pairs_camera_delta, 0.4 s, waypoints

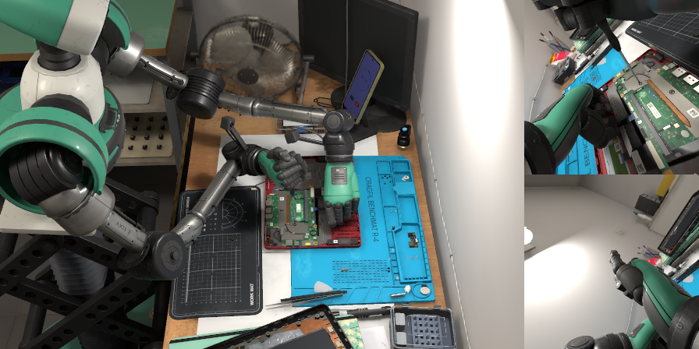R 107 -44 1548, 91 -29 -31, -9 58 -81, 0, tips 54 100 77, 23 46 56, 5 45 53, -13 42 46, -29 40 43. L 156 99 1698, 5 72 69, 3 -69 72, 1, tips 18 -35 106, 18 -59 108, 6 -43 74, -10 -40 66, -22 -39 60. Base. Camera 1246, -6 -73 -68

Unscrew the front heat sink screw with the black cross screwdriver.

R: position x=+1 y=+1 z=+2 rotation rx=-0.1 ry=-1.0 rz=-0.9 thumb thumb_x=+1 thumb_y=+0 thumb_z=+0 index index_x=+0 index_y=+2 index_z=-1 middle middle_x=+0 middle_y=+3 middle_z=-1 ring ring_x=+0 ring_y=+2 ring_z=-1 little little_x=+0 little_y=+2 little_z=-1 | L: position x=+0 y=+4 z=+5 rotation rx=+0.4 ry=-0.2 rz=+0.1 grip=+3 thumb thumb_x=+0 thumb_y=+0 thumb_z=+0 index index_x=-1 index_y=-6 index_z=+3 middle middle_x=+0 middle_y=+0 middle_z=+0 ring ring_x=+0 ring_y=+0 ring_z=+0 little little_x=+0 little_y=+0 little_z=+0 | base forward=+0 left=+0 turn_left=+0.0
